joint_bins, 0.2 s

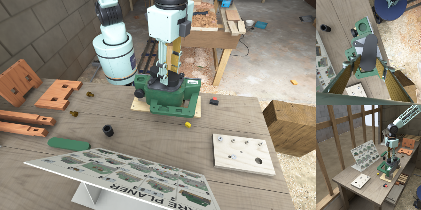R joints 50 25 103 0 52 -21, 488 -546 201, 0 0 -100, 48 87 0, 58. Torso joints 18. Camera 535 -1018 582, -13 62 -77, 99 16 -4

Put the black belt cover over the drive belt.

128 130 130 128 124 128 71 128
